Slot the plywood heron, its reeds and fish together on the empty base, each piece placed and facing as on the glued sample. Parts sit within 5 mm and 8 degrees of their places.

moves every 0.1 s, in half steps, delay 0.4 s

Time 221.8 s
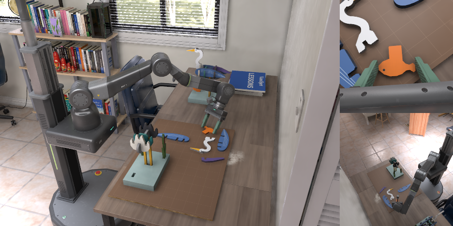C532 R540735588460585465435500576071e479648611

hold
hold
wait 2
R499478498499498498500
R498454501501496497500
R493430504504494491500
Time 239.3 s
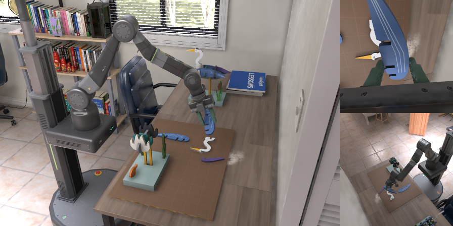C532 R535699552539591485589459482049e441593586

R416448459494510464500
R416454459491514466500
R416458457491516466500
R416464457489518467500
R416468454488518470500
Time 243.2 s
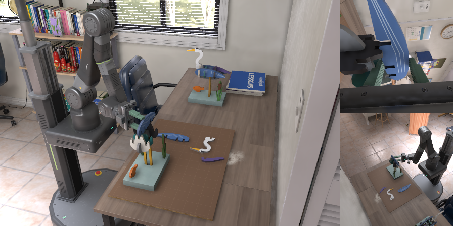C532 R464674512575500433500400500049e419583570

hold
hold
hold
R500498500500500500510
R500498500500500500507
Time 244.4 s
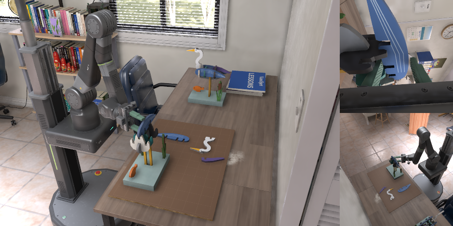C532 R464676512575500433500400500056e422584569

R472498524501500502500
R471494522508498507500
R480492513517496514500
R482486505520496516500
R487482500519496519490
R492480498518496520500
R496482497518496520481
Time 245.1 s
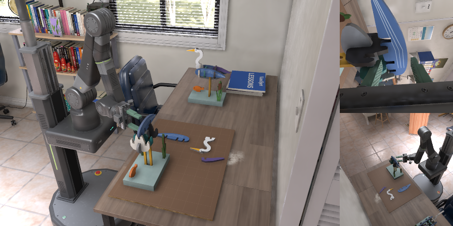C532 R460675516575503434502400498056e418582572

R498484496517496523500
R501486497518494525491
R505488497519494526500
R507490496518492529500
R508492498517492532500
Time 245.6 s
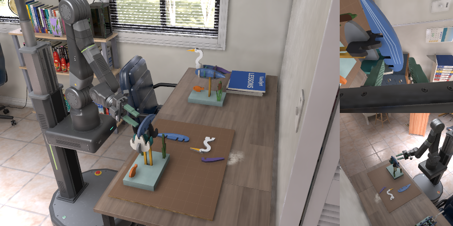C532 R457671516575527439519404481037e390573586

R508494498516492534500
R512494501518490533500
R512494501517490532497
R513496502517490532500
R511498503516488534500
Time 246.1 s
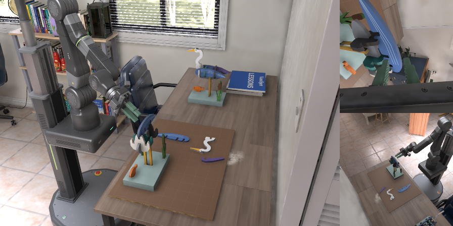C532 R458668515568554450544416469028e376572595

R511498503515488533500
R511496503517490532500
R512496505517490532500
R512498505517488532500
R512498505517488532500
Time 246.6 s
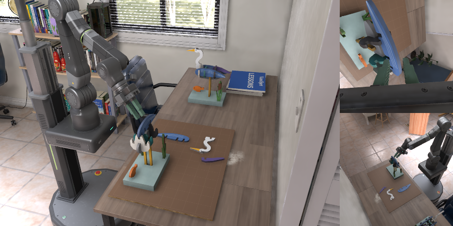C532 R461666515551579466570439463025e379572593

R510498506517488532500
R506500508517490532500
R504502507517492532500
R502508504515492528500
R500512504512494523500
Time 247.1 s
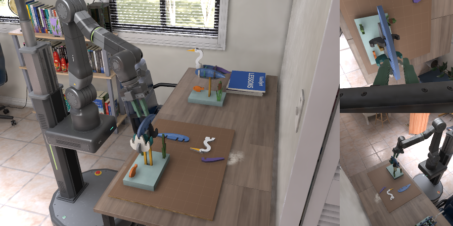C532 R465665516528595484588468464025e389573586

R497508504508496514500
hold
hold
hold
R499510503501500497500
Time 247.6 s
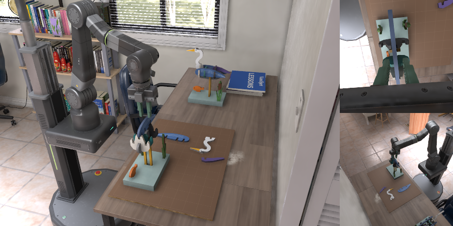C532 R466667517502600499595498469025e402576578

R499522503
R498526501
R498524501
R498518501
R498512501
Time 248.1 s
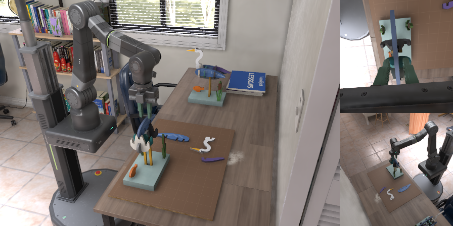C532 R466668517500600501595500469025e404576577

hold
hold
R499498503499500498475
hold
hold
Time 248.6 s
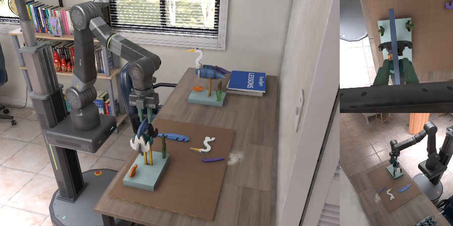C532 R466674517501600501595500469025e405577576

hold
hold
hold
hold
hold
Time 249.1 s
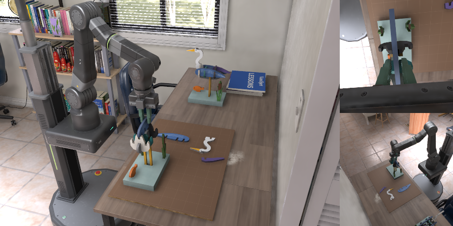C532 R466674517501600501595499469009e405577576

R498494501
R498488501
R498484501
R498482501
R500480500
R501480497
R505486493
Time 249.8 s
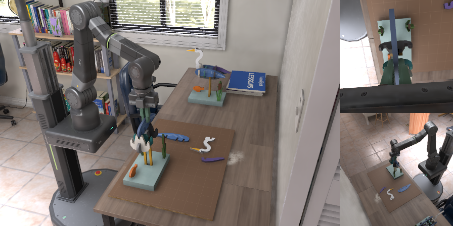C532 R466673517501600501595499469008e405577576

R509492488503500501500
R514500483
R517506482
R515514485502500499500
R512522489
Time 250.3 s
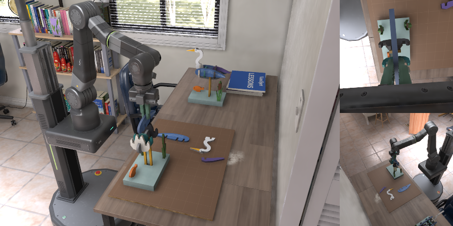C532 R467669516501600501595499470008e404577576

R506528494
R502532499
R501528502
R499520503
hold
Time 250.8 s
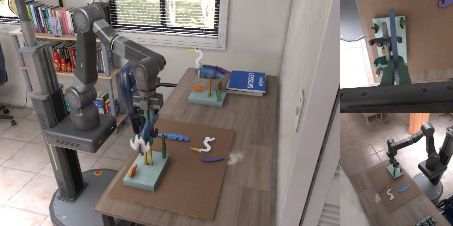C532 R471672511501600503595500470008e410579572

hold
hold
hold
hold
hold
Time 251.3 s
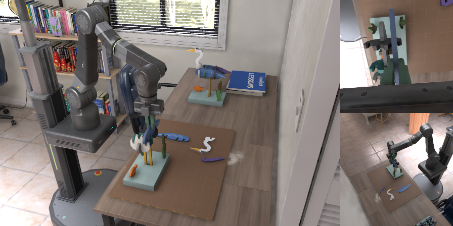C532 R471678511501600503595500470008e412580570

R496498502
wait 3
R499502503
R499504503504502503500
R499506503
R499508503501500502500
R499510503
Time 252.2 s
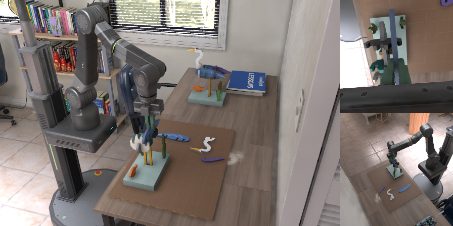C532 R471678511501600503595500470008e412580570

R499510503
R498510501
R498508501
R498508501
R499510503
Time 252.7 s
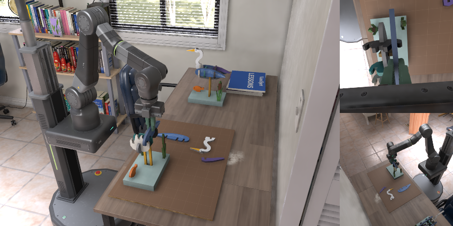C532 R471681512500600504595502469008e413581569

R499510503
R499510503
R499508503
R499506503
R498504501
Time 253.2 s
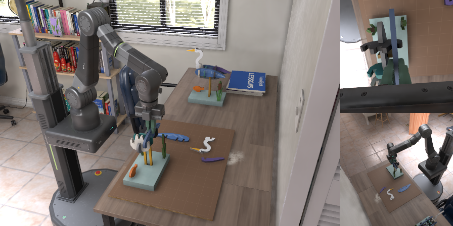C532 R471684512500600504595502469008e414582569

hold
hold
hold
R497498504500500500510
R497498504500500500508
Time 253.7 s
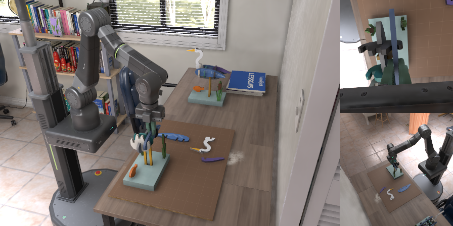C532 R471686512500600504595502469008e415582568

hold
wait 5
R498480501
R500462500
R504456500500502500500
R513464502502506499500
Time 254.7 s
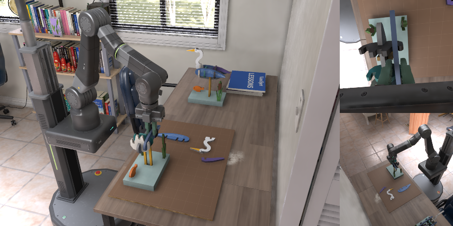C532 R471686512500600504595502469016e415582568

R532480508503516496500
R553498515503526494508
R573514518503532494500
R584524521503534494515
R590530524503536494500
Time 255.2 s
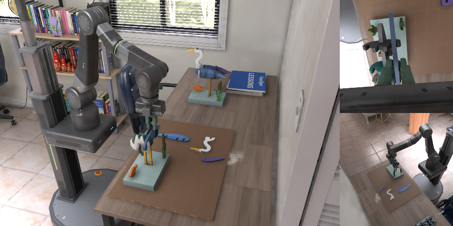C532 R473678512500600505594502467016e414581569

R593534525505536493512
R594538522505534493500
R593542521505534493500
R589546522505534493500
R589550522504534491500
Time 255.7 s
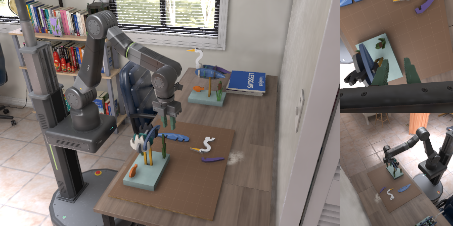C532 R492682516507600507581499441031e424586568

R587554522502534492500
R583558519503532494500
R577564517503530494500
R575566517503530494500
R568566516503528494500
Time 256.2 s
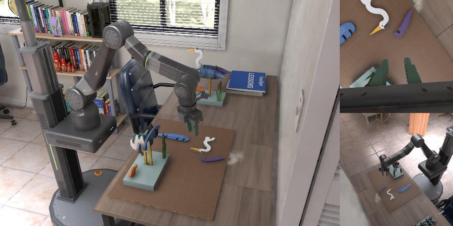C532 R518694522515598508558498419031e440596566

R557564513503526494500
R547556511503524494500
R536548508502522495500
R526540506502518495500
R516532505502516495500
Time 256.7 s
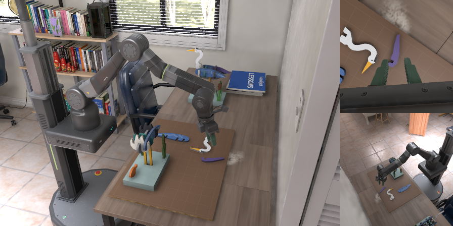C532 R539712527522597506532499405031e456611566

R505518502
hold
hold
hold
R498514501
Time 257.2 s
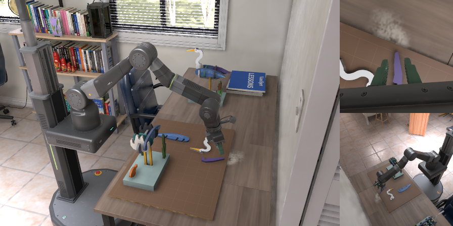C532 R548725529527596504513500401031e463620566

R498528501
R497534499
R497530499
R498526501
R498520501
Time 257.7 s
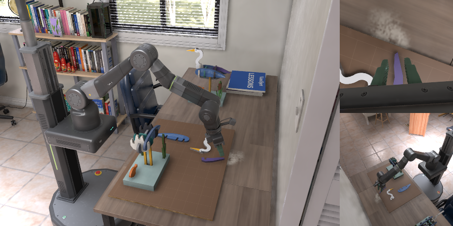C532 R548728529528596504513500401031e464621566

R498514501
R500508500500502500500
R500504500
R498500501500500500500
hold
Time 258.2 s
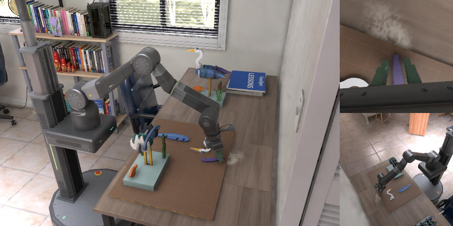C532 R548735529528596504513500401031e466625565

R498498501500500500469
hold
hold
hold
hold
hold
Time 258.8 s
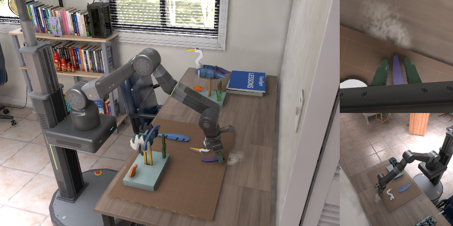C532 R548736529527596504512500401031e466626565

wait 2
R500478500496498497500
R499458498495496496500
R497440499488490491500
R496434497481484485500
R495426498476480481500
R492426498474480482500
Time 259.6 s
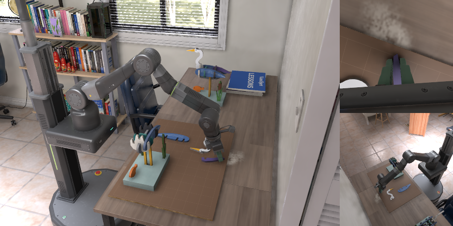C532 R549735528528596503513499401014e466625565

R489426497474480482500
R486428499474480482500
R479430500475480484500
R478430501475480484500
R473434501475480484500
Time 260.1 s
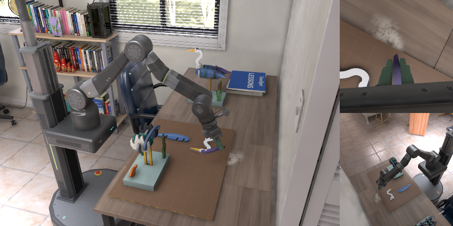C532 R548717528541591492525480405014e457611570

R467438502475480484500
R461442503474478485500
R454444504474478485500
R448450505475480486500
R442456506473480487500
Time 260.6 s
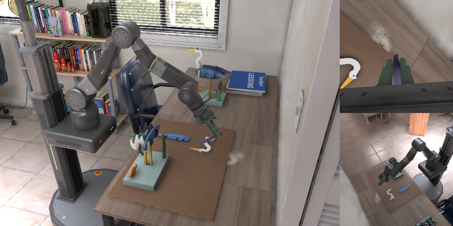C532 R543699528557580481537454419014e444597575

R436462507473478487500
R431466507474478489500
R425470508474480489500
R421476513474480489500
R416480513474478489500
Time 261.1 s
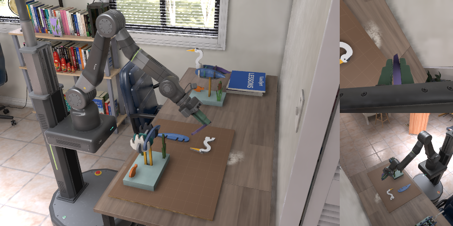C532 R530685529571566476543431442014e428586578

R412484513473478487500
R409488512473480487500
R407492513473480487500
R410496514473480487500
R415498514474480485500
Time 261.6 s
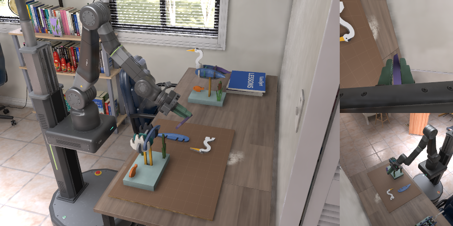C532 R510677531582551477544415470014e412578581

R423502514474480482500
R435506514478480480500
R452510512481482476500
R467512511484482475500
R481516508489486476500
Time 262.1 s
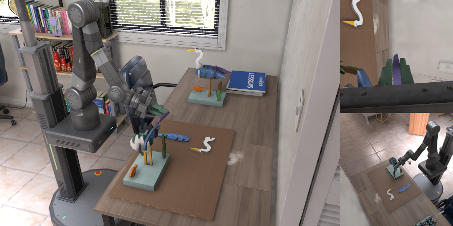C532 R485675535592535482536407501014e402576580

R491516505494490480500
R497510504
R499504503498498496500
hold
hold
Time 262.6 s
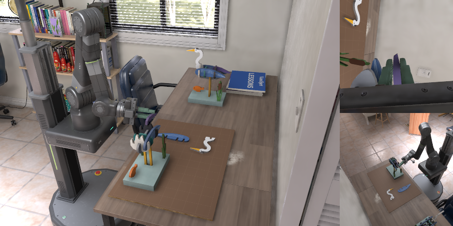C532 R473678538599513493514403521014e411582563

hold
hold
hold
R503500501500498500500
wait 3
R498500501
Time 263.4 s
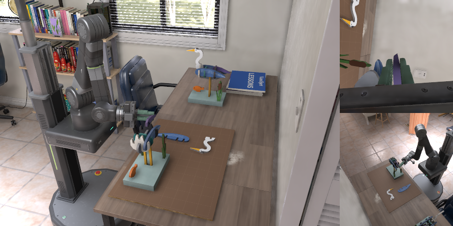C532 R473680538600508495509403523014e415586557

R496504502498500501500
R496508502
R498508501498500501500
R499508503
R499508503
R499508503
